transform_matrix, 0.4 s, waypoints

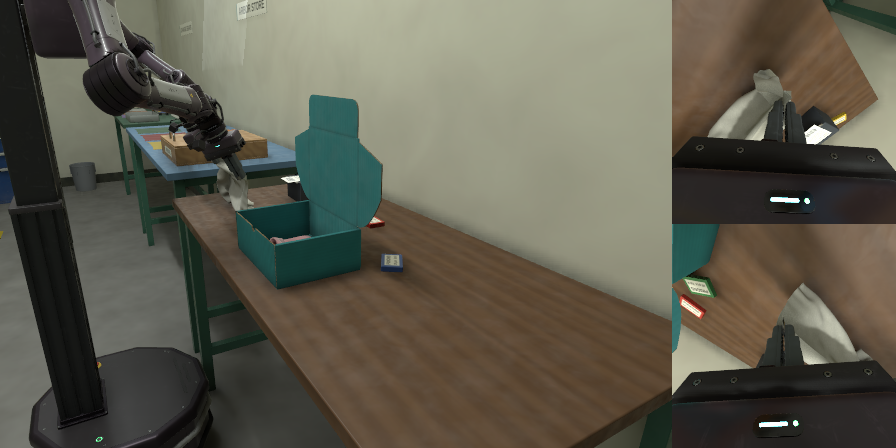R 394 -134 153, 44 1 -90, -67 67 -32, 2. L 395 121 153, 45 0 -89, 73 58 36, 3. Base. Camera 22 -1385 446, 45 83 -33, 88 -48 0
right matrix: -0.598 -0.669 0.441 0.394 -0.744 0.669 0.006 -0.134 -0.299 -0.324 -0.897 0.153; gripper: 0.002
left matrix: -0.516 0.730 0.447 0.395 0.816 0.578 -0.002 0.121 -0.260 0.364 -0.894 0.153; gripper: 0.003
base: 0.000 0.000 0.000

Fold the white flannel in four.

right matrix: -0.602 -0.675 0.427 0.367 -0.745 0.667 0.003 -0.142 -0.286 -0.316 -0.904 0.113; gripper: 0.001
left matrix: -0.519 0.740 0.427 0.364 0.818 0.575 -0.002 0.127 -0.247 0.349 -0.904 0.113; gripper: 0.005
base: 0.000 -0.001 0.000
